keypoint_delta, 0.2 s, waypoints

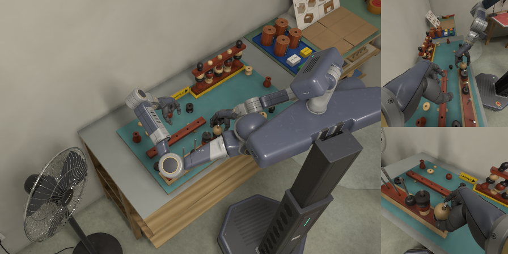R 143 1499 1035, -26 91 -32, -75 2 67, 36, tips 15 11 125, 15 82 125, 6 43 69, -10 41 61, -22 40 55. L -60 1319 974, 35 91 -21, -52 1 -85, 32, tips 15 -14 125, 15 -79 126, 6 -44 74, -10 -40 66, -22 -39 60. Base. Camera 1650, 1 82 57, 100 -1 0

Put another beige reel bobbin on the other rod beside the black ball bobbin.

R540487551483499506496498506t500501500i500499500m500500505r500500502l501499503 L500500500501500503497500495t500500500i500500500m500500500r500500500l500500500 B500500500
